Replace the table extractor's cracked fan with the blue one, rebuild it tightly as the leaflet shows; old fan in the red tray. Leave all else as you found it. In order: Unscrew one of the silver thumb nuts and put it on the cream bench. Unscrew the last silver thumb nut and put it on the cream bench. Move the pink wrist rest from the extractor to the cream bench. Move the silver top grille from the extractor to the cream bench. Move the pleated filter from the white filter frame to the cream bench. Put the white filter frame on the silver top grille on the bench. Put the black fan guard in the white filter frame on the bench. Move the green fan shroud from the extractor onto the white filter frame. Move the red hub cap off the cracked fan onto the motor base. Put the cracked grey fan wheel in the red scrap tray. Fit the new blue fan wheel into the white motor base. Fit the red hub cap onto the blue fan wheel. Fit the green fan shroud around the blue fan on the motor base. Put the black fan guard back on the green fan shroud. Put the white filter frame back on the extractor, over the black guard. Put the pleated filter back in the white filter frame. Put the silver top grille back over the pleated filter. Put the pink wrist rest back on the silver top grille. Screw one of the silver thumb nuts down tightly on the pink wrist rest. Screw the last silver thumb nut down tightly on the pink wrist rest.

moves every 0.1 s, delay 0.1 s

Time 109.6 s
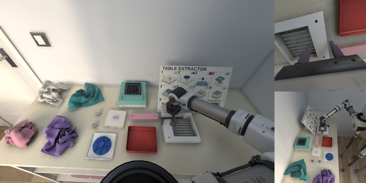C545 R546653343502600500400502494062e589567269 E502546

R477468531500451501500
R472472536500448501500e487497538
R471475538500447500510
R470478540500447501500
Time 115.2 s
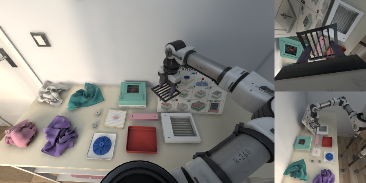C545 R541615366501600500551500414067e581556288 E502546

R535536468500521500500
R533537470500521500500
R531540472500521500500
R530541473500520500500e509521468
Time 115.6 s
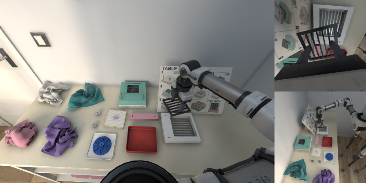C545 R556630353501600500523500403067e588561271 E502546

R528544474500518500500
R524545477500515500500
R517540484500509499500
R510531491
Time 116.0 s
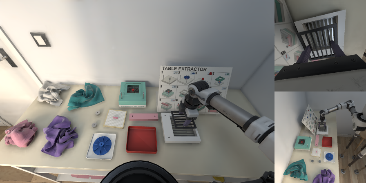C545 R567648343501600500500500400067e591570259 E502546

R504517497
R501507499
R500500500
hold
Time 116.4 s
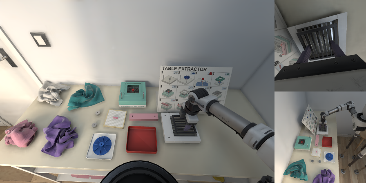C545 R568655342502600500499500400067e591574257 E502546

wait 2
R500504499500500501500
R500510499501500502500
R500518499
R500523499
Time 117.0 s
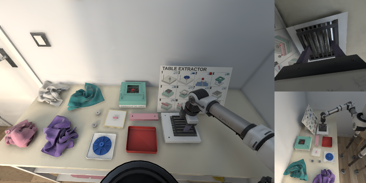C545 R568656341500600501499501400067e591575257 E502546

R500521500
R500515500500500500510
R500507500500500500505
hold
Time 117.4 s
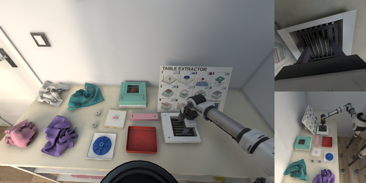C545 R569664341500600501499501400067e591580257 E502546

hold
hold
hold
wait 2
R500493500
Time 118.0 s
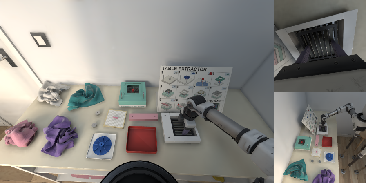C545 R569665341500600501499501400072e591580257 E502546

R500485500
R500477500
R499473501
R493469504e501487504
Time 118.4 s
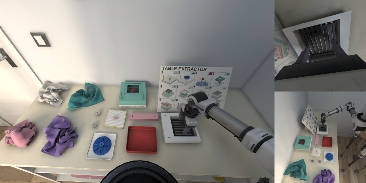C545 R568658341500600501499501400072e591577257 E502546

R485467510e499487509
R476466516e497485520
R468466521499500500516e495485530
R462467524
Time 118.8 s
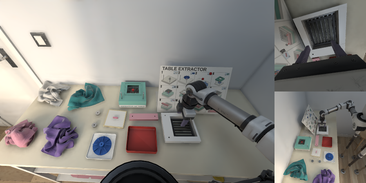C545 R559643347500600501499501400072e590569263 E502546

R461469525
R460472526
R458474527
R456479528500500499500
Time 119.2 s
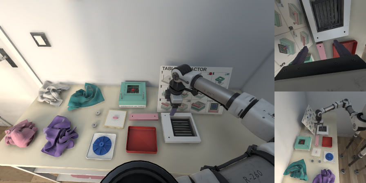C545 R545632357500600501499501400088e587565275 E502546

R455485529
R454491530500500500500
R453496530
R453503530
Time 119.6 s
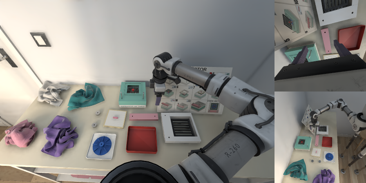C545 R526626369500600500498500400088e579561293 E502546

R453509529
R454515529
R456519528500500500500
R460525526
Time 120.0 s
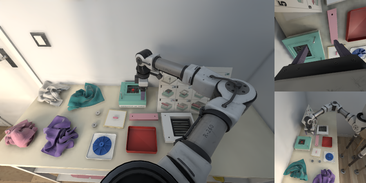C545 R507630381500600500498500400088e567563310 E502546

R465529522
R476530514
R488525508
R496515503
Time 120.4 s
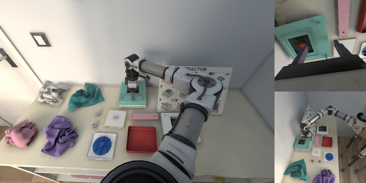C545 R495642389500600500498500400088e555570322 E502546

hold
hold
hold
R500505500
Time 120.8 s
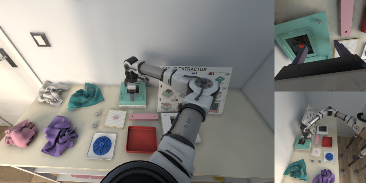C545 R494644389500600500498500400088e554572323 E502546

R500510500501500500500
R500518500
R500522501
R500516501
